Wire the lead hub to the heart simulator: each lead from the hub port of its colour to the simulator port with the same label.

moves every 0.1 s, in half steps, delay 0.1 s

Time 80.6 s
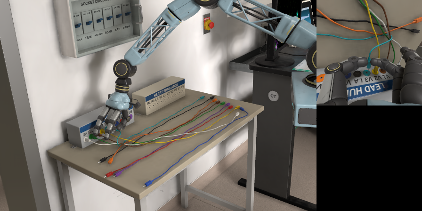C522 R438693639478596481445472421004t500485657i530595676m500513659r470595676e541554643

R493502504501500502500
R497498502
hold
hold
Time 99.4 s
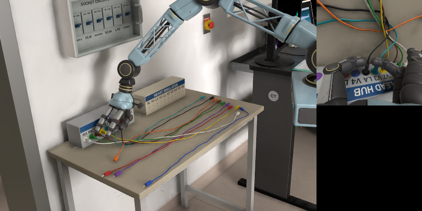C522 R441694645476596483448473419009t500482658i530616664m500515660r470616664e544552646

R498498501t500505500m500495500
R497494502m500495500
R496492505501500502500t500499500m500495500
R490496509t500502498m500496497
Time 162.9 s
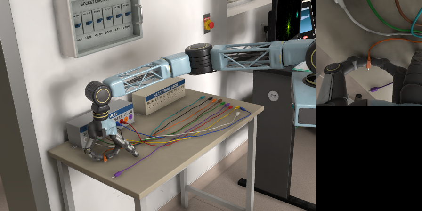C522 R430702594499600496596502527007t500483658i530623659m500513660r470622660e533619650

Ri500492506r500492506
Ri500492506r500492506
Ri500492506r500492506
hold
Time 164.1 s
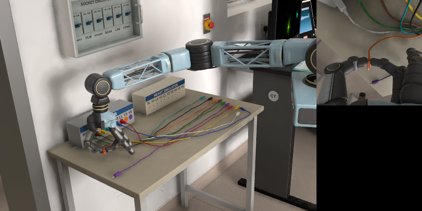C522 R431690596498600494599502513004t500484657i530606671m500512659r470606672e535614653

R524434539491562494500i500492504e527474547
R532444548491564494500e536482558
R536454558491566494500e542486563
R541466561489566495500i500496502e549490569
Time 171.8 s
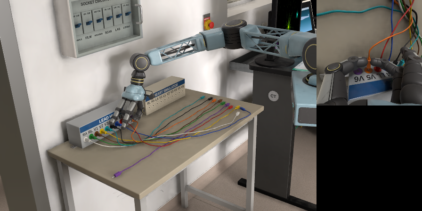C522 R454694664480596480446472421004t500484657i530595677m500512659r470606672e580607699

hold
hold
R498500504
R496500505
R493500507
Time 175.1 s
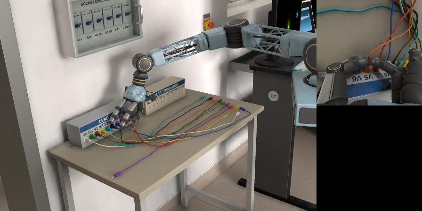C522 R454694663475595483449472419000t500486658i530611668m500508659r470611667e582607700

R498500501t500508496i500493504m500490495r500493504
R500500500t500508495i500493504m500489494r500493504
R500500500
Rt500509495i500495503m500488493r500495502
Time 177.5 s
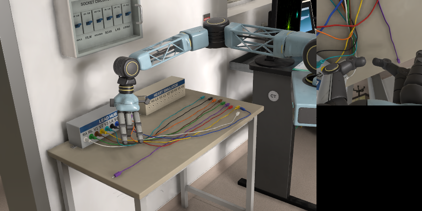C522 R451684601493598484541488410015t500479658i530625657m500518660r470622660e551600676

R481506368512436499500e420500402
R485506377510440501500e430502407
R487504388507448500500e442502414
R490502410506462501500e454504428
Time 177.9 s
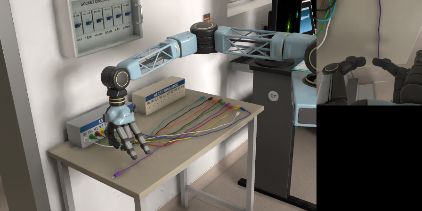C522 R448685579499599488572493431015t500479658i530625657m500518660r470622660e540600662

R491502426504476499500e464506440
R493500447503488501500
R497504463
R499500481
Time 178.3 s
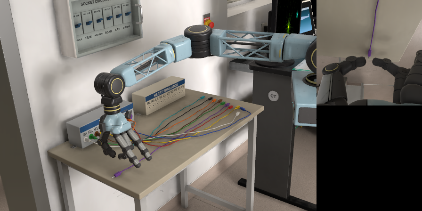C522 R446685565501600491582494443015t500479658i530625657m500518660r470622660e531600648

hold
R500500500
hold
hold
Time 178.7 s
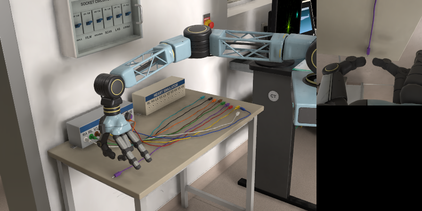C522 R446685564500600491582495443015t500479658i530625657m500518660r470622660e531600647

hold
R504520502500504500500
R505542504500508500500
R508556504500512500500e501530504
R505552504500512500500e503530505
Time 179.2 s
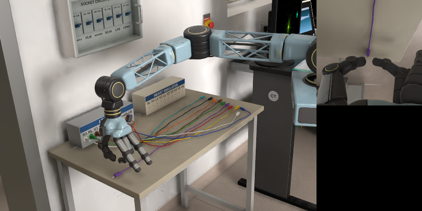C522 R447691564500600491580494440015t500479658i530625657m500518660r470622660e531603648

R504546502e501528502
R501538502e498524497
R500530500
R500518500
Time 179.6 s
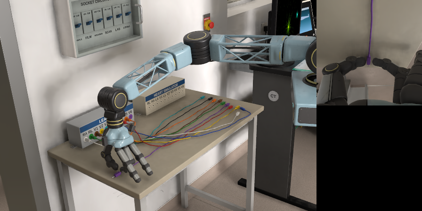C522 R448699565500600491577494437015t500479658i530625657m500518660r470622660e531607648

R502510499
R502504499
hold
hold
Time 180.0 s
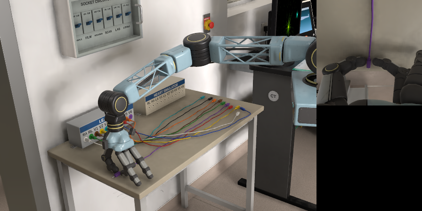C522 R448702565500600491577494437015t500479658i530625657m500518660r470622660e531609648

Rt500504500m500496500r500503497
Rt500505500m500495500
Rt500505500m500495500
R500500500t500504500m500495500
Rt500500499i500499501m500498498r500503497
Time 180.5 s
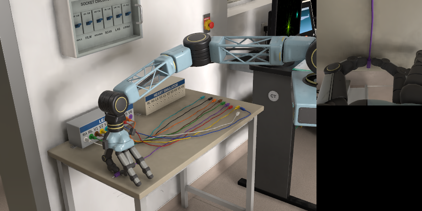C522 R448702565500600491577495437008t500483658i530625657m500514661r470621660e531609648

Rt500502498i500495504m500494496r500501499
Rt500504496i500493506m500491494r500496503
Ri500493506r500493505
Rt500505497i500492506m500491496r500493506
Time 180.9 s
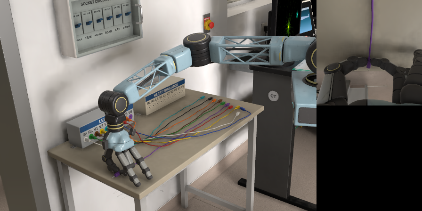C522 R448702565500600491577494437006t500483657i530620661m500513659r470617664e531609648

Ri500492506m500492497r500496503
Ri500492506r500498501
Ri500492505
Ri500492505r500497502
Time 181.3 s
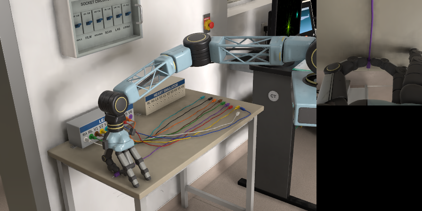C522 R448702565500600491577494437006t500483657i530613667m500513659r470609669e531609648

Rt500507497i500492505m500490495r500496502
R500494500t500511494i500492505m500483490
R500484500t500513493i500492505m500480488
R499468503501502502500t500513493i500492505m500479488r500496502
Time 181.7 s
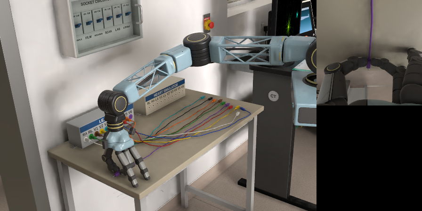C522 R448700565500600491577494437005t500484657i530605671m500512659r470605672e531608648

R502454506i500494503r500494503e504476509
R503436515498510501500i500495502
R507424529497520499500m500479487r500495502
R514416553494532499500i500496502r500496502e532458555
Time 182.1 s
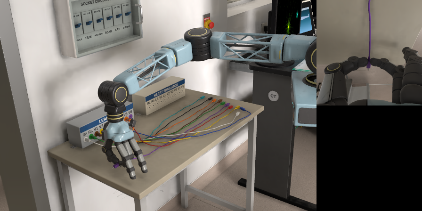C522 R448691567499600490574494433004t500484657i530599674m500512660r470599674e532604650

R521418578492542498500i500496502r500496502e549460576
R526434603492548498500e563466590
R529448615492548498500e574472595
R532464623492548498500e582480597
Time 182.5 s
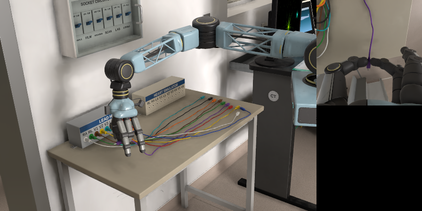C522 R453675586495599486548490413004t500484657i530595676m500512660r470595676e545594669

R531476629492548498500e582488589
R531488629491550497500e586492584
R530496627491550497500e586496577
R530504630492548498500e587500572
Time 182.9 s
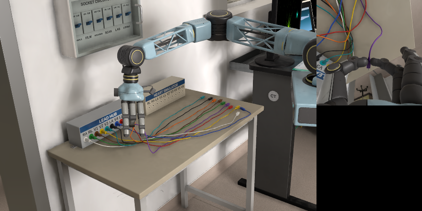C522 R459672608491598483520485403004t500484657i530595676m500512660r470595676e558592682

R528510631492548498500e584504564
R525518630492548498500e582508558
R521524628492548498500e578516551
R517534626493548500500e571524544
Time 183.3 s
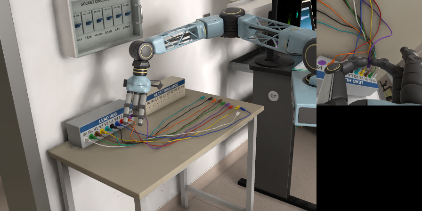C522 R464675637485597481482478404004t500484657i530595676m500512660r470595676e579593698

R512542622493548500500e563526537
R506550609494546499500e550526527
R499556592494540499500e534530518
R489558570496530498500e512532507
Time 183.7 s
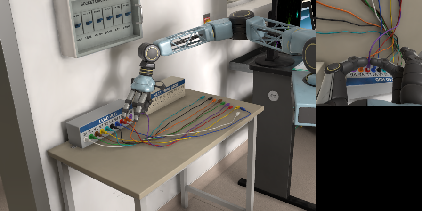C522 R466684659479596481453474416004t500484657i530595676m500512660r470595676e589599704

R487554552497518499500e501534502
R485544532500508500500
R487530521
R490518509
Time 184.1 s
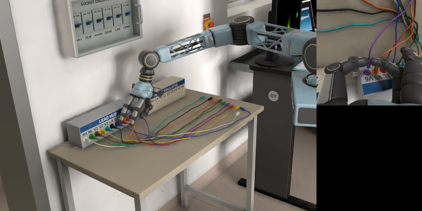C522 R463693667478596482446473420004t500484657i530595676m500512660r470595676e589604704

R493508507
hold
R498498501
hold
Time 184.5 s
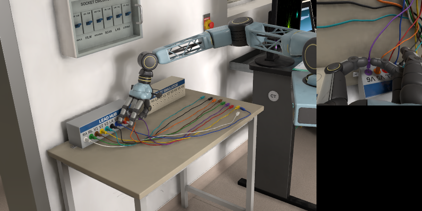C522 R462694668478596482446473420004t500484657i530595676m500512660r470595676e588605704

hold
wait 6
R497500499
R494500502499502503500
R493500504
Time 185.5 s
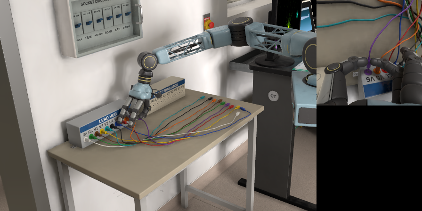C522 R461694668478596482446473420004t500484657i530595676m500512660r470595676e588605703

R493500507
R491498508
R490500507
R490500507
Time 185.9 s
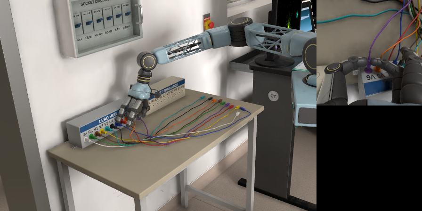C522 R459694670477596482446472421004t500484657i530595676m500512660r470595676e587606703

R490500507
R488500508
R490500507
hold
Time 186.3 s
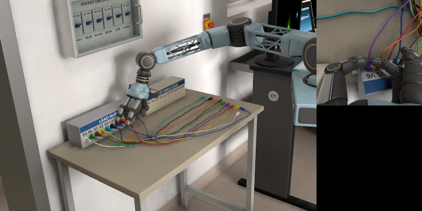C522 R458694670477596482446472421004t500484657i530595676m500512660r470595676e586606703

hold
R494500506t500511494m500482489
R495500503t500505498m500492496
R498500501t500499500m500499500
R500500500m500501500e500508500
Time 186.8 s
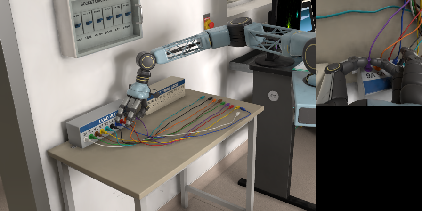C522 R458694670476596482446472420006t500484658i530595676m500513660r470595677e586605703

R502500499t500499500
R502500496t500499499m500500499
R503502491t500498499m500501499
R506502484
